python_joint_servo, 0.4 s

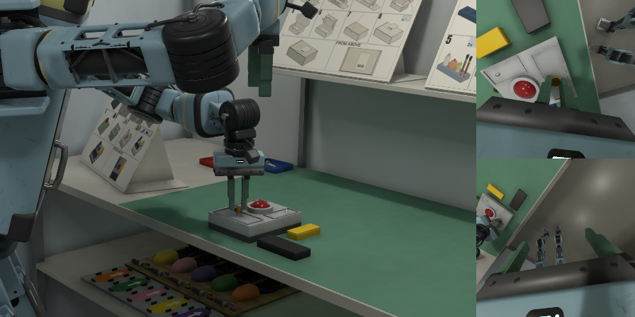R joints 108 35 -68 102 -82 113 -111, 445 -168 1172, 0 0 -100, 0 -100 0, 110. L joints 66 31 -66 97 -122 95 146, 461 160 851, 1 1 -100, -100 1 -1, 17. Torso joints 486. Base. Camera 214 -1504 1362, 14 96 -23, 99 -14 2
right.servo_j([1.892, 0.611, -1.180, 1.780, -1.428, 1.972, -1.934])
right.gripper.move(0.110)
left.servo_j([1.160, 0.548, -1.158, 1.688, -2.138, 1.653, 2.555])
left.gripper.move(0.017)
torso.move(0.486)
base.move(0.000, 0.000, 0.000)

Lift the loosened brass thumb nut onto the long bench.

left.servo_j([1.171, 0.552, -1.151, 1.701, -2.125, 1.671, 2.559])
left.gripper.move(0.012)
